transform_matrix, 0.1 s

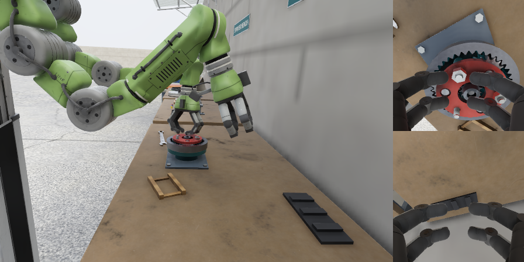R 547 -352 197, 40 -13 -91, 48 87 8, 25, tips 18 -21 131, 18 21 130, -18 20 131, -18 -20 131. L 506 13 89, -8 -7 -99, 73 -69 0, 25, tips 18 21 130, 18 -20 130, -18 -20 130, -18 20 130. Base. Camera 257 -848 346, 31 91 -26, 95 -31 5
right matrix: -0.779 0.481 0.402 0.547 0.469 0.873 -0.135 -0.352 -0.415 0.083 -0.906 0.197; gripper: 0.025; thumb: 0.018 -0.021 0.131; index: 0.018 0.021 0.130; middle: -0.018 0.020 0.131; ring: -0.018 -0.020 0.131
left matrix: 0.682 0.727 -0.076 0.506 0.724 -0.686 -0.075 0.013 -0.106 -0.004 -0.994 0.089; gripper: 0.025; thumb: 0.018 0.021 0.130; index: 0.018 -0.020 0.130; middle: -0.018 -0.020 0.130; ring: -0.018 0.020 0.130
base: 0.000 0.000 0.000

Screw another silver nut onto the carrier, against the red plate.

right matrix: -0.779 0.481 0.401 0.547 0.469 0.873 -0.135 -0.352 -0.415 0.083 -0.906 0.197; ring: -0.018 -0.020 0.130
left matrix: 0.254 0.967 -0.032 0.513 0.961 -0.256 -0.101 0.009 -0.106 -0.005 -0.994 0.089; ring: -0.018 0.019 0.130
